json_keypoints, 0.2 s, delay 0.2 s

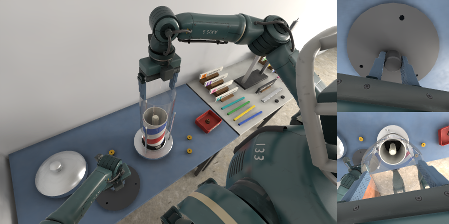R 444 85 389, 1 0 -100, -1 -100 0, 100. L 359 310 25, 1 1 -100, 0 -100 -1, 31. Base. Camera 122 315 766, 47 -43 -77, -56 -82 11
{"right": {"points": [443.5, 85.6, 509.5, 444.8, 145.3, 389.4, 443.6, 25.6, 389.6]}, "left": {"points": [357.7, 308.8, 145.3, 359.1, 284.0, 25.1, 359.0, 335.1, 25.4]}, "base": [0.0, 0.0, 0.000]}

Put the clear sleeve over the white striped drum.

{"right": {"points": [444.6, 85.7, 419.8, 445.7, 148.8, 299.7, 444.4, 22.2, 300.0]}, "left": {"points": [357.7, 308.3, 145.3, 359.1, 288.9, 25.1, 359.1, 330.1, 25.5]}}
